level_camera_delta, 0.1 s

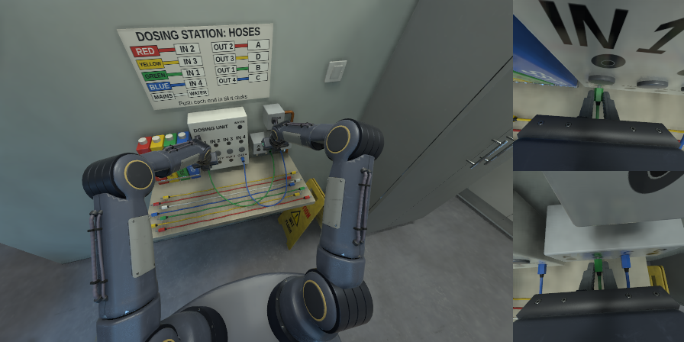R 69 563 678, -14 84 53, 97 0 26, 14. L -242 608 600, -12 87 47, 97 0 25, 16. Base. Camera 706, 0 73 68, 100 0 0

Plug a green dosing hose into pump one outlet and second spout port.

R497501510501500500486 L497501509501500500484 B500500500
